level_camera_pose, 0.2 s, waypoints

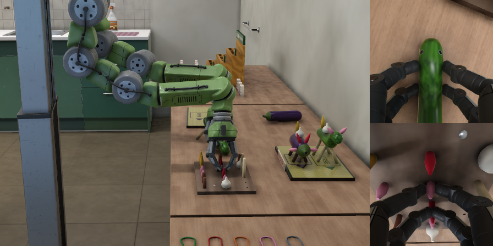R 122 612 1613, 1 93 -36, 100 0 2, 8, tips 19 -13 146, 18 12 146, -18 7 146, -18 -5 146. L 133 614 1871, 2 94 -34, -94 -10 -32, 27, tips 19 20 146, 18 -23 146, -18 -23 146, -18 21 146. Base. Camera 646, 0 27 96, 100 0 0
R531653653501593464600500502008t500500500i500500500m500500500r500500500 L533653718502594466406490468027t500500500i500500500m500500500r500500500 B500500500

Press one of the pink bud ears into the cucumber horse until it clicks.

R531652653501593464600500502000t500505498i500490497m500492496r500510496 L533652718501594466406489469012t500477490i500533484m500534484r500467484
